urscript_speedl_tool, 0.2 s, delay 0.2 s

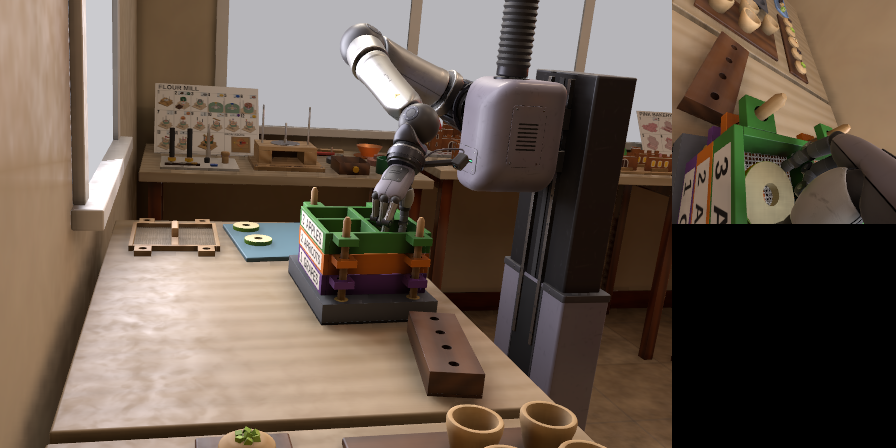R 116 301 1112, 0 100 0, -49 0 -87, 41, tips 13 3 105, 12 76 106, 5 37 60, -8 34 54. Base. Camera 420, 2 25 97, 100 -7 0

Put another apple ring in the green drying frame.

speedl(in_tool([0.002, 0.002, -0.053, 0.00, 0.00, 0.00]), a=5)
rq_move(125)
set_thumb([0.000, 0.000, 0.000])
set_index([0.000, 0.000, 0.000])
set_middle([0.000, 0.000, 0.000])
set_ring([0.000, 0.000, 0.000])
set_base([0.000, 0.000, 0.00])
